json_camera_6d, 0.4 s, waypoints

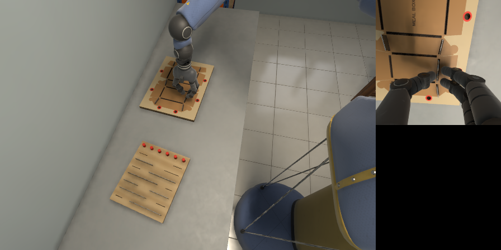R -9 -167 1071, 3 51 86, 95 25 -18, 9, tips 0 -17 177, 15 15 178, -15 15 178. Base. Camera 904, -4 -50 -86
{"arm": {"position": [-0.009, -0.167, 1.071], "rotation": [0.307, -0.825, 0.474, 0.951, 0.249, -0.183], "gripper": 0.009, "thumb": [0.000, -0.017, 0.177], "index": [0.015, 0.015, 0.178], "middle": [-0.015, 0.015, 0.178]}, "base": [0.000, 0.000, 0.000]}

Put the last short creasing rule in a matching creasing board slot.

{"arm": {"position": [-0.035, -0.136, 1.028], "rotation": [0.150, -0.856, 0.495, 0.988, 0.111, -0.108], "gripper": 0.011, "thumb": [0.000, -0.017, 0.176], "index": [0.015, 0.015, 0.178], "middle": [-0.015, 0.015, 0.178]}, "base": [0.000, 0.000, 0.001]}
